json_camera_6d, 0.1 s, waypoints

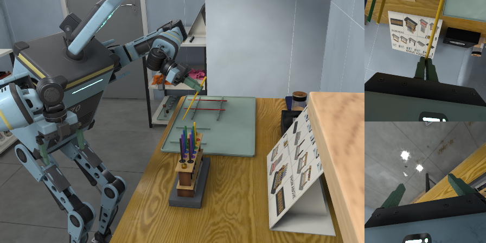R -372 98 1127, 5 89 44, 71 -35 61, 110. L 65 -130 1379, 81 56 -16, 42 -37 83, 6. Base. Camera 804, -5 -89 -45
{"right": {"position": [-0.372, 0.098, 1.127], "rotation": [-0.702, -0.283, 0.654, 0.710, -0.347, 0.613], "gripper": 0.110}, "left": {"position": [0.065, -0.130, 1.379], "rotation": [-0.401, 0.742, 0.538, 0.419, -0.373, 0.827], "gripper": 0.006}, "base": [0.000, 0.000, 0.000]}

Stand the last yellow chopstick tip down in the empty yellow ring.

{"right": {"position": [-0.372, 0.098, 1.127], "rotation": [-0.702, -0.283, 0.654, 0.710, -0.348, 0.612], "gripper": 0.110}, "left": {"position": [0.055, -0.127, 1.348], "rotation": [-0.313, 0.786, 0.533, 0.442, -0.376, 0.815], "gripper": 0.000}, "base": [0.000, 0.000, 0.000]}
